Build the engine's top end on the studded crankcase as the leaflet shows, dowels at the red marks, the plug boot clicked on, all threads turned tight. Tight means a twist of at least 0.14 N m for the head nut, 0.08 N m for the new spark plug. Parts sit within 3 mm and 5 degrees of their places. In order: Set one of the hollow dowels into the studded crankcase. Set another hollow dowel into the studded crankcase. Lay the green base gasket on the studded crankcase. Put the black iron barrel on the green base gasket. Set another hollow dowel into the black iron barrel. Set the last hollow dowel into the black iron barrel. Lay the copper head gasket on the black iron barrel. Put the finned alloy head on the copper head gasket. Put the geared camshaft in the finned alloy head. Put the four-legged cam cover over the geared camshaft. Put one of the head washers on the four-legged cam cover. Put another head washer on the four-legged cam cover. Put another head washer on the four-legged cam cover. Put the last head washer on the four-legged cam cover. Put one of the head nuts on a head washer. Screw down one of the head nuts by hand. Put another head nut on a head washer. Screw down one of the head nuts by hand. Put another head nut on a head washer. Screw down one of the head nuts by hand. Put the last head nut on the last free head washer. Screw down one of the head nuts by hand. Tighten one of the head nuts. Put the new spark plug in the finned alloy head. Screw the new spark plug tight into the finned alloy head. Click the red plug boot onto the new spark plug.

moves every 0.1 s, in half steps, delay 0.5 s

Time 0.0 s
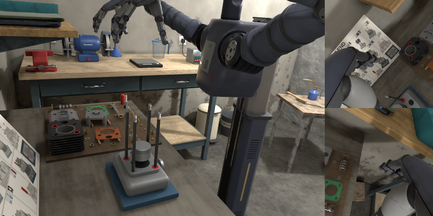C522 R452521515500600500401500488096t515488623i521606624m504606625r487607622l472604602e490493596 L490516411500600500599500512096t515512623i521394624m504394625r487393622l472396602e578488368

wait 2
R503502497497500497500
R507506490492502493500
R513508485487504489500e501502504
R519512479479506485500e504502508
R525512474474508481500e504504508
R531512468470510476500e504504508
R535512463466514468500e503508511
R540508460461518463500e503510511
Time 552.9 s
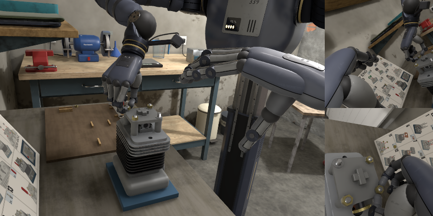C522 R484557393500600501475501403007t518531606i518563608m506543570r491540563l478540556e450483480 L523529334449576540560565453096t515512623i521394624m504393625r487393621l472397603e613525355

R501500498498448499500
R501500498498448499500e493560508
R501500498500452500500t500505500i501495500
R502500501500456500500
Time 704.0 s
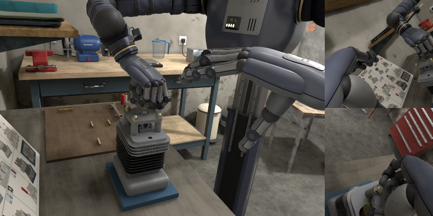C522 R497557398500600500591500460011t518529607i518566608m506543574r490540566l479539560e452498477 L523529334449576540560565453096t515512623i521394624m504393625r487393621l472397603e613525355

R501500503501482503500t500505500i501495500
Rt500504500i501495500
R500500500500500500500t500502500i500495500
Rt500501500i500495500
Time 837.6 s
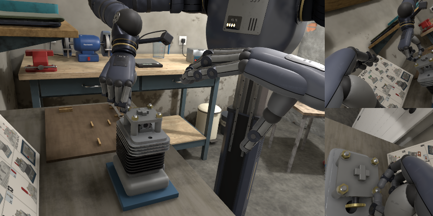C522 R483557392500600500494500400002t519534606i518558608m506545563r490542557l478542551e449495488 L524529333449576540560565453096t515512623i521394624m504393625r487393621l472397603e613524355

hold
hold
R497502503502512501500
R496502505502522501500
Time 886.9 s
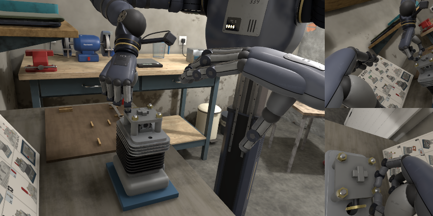C522 R483556392500600499486499401001t518534606i525557609m507545563r490543556l478542551e448488486 L524529333449576540560565453096t515512623i521394624m504393625r487393621l472397603e613525355

Rt500498500i501502500
Rt500496500i501504500
Rt500495500i501504500
Ri497508500m500499505r500498504l501498504
Ri495506499m500498507r500499503l500499503
Rt499499500i494503499m500498507r500498507l501498506
R500498500m499500506r500500504l500499503
Ri497499500r500500504l500500503
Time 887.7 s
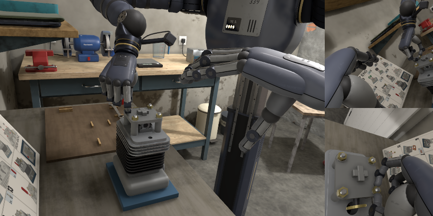C522 R483557392500600500486500401005t518532606i526559609m507545563r490543556l478542551e448488486 L523529334449576540560565453096t515512623i521394624m504393625r487393621l472397603e613525355

R503500499m500501503r500500502l500500502
R506500500r500500502
Ri499500500
Rr500499501l501500501
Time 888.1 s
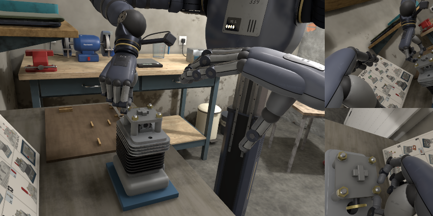C522 R483557392500600500486500401011t518529606i522566608m507543569r490542559l478541554e448488486 L524529334449576540560565453096t515512623i521394624m504393625r487393621l472397603e613525355

Rr500499501
hold
R500498500r500500501
R503484499
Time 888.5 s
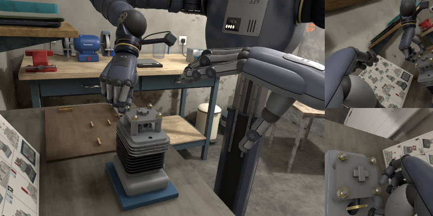C522 R483557392500600500486500401011t517529606i518566608m506543574r490541564l478540558e449488485 L523529334449576540560565453096t515512623i521394624m504393625r487393621l472397603e613525355

R505470497
R516466495500502500500l500499501
R528470490503504499500
R540480485502506501500
R550492482500506500500
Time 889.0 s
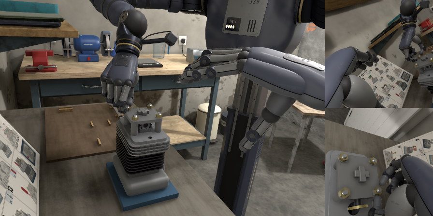C522 R484557392500600500486500401011t517529606i517566608m507543574r490540566l479540559e449488485 L524529334449576540560565453096t515512623i521394624m504393625r487393621l472397603e613525355

R555502479500504500500
R552508481500504500500e519504447
R543518484500506500500e517506453
R533530489
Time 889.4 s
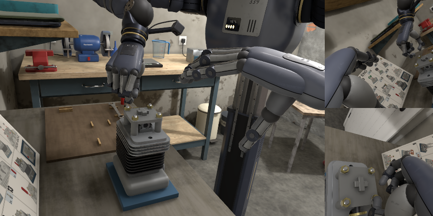C522 R488549391500600500484500401011t517529606i517566608m507543574r490540566l479539560e449485483 L523529334449576540560565453096t515512623i521394624m504393625r487393621l472397603e613525355

R519534493500502500500
R505526497
R500514500
hold
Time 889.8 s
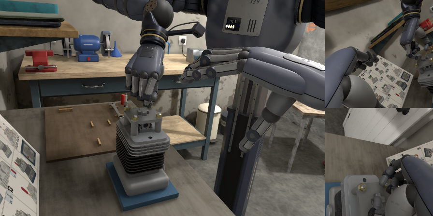C522 R498550387500600500481500402011t517529606i517566608m507543574r490540566l479539560e452486473 L524529333449576540560565453096t515512623i521394624m504393625r487393621l472397603e613525355

R501500503
hold
hold
R500500500
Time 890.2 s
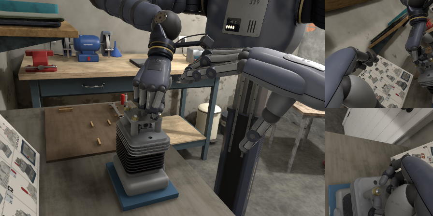C522 R502557385500600500479500402011t517529606i517566608m507543574r490540566l479539560e454490468 L524529333449576540560565453096t515512623i521394624m504393625r487393621l472397603e613525355

R502500501t500504500i500496500
R502500501t500505500i500495500
Ri500495500
Ri501495500
Ri500495500
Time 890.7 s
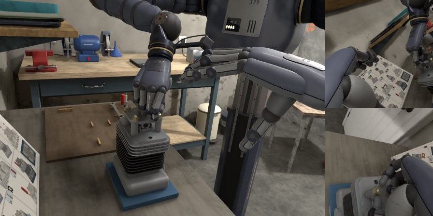C522 R503557385500600500479500402011t517529606i517566608m507543574r490540566l479539560e454490468 L524529334449576540560565453096t515512623i521394624m504393625r487393621l472397603e613525355

Rt500501500i500499499
Rt500502500i500500499
Rt501501499i501496498
Rt501509495i502488494m500500498r500500497l500501498
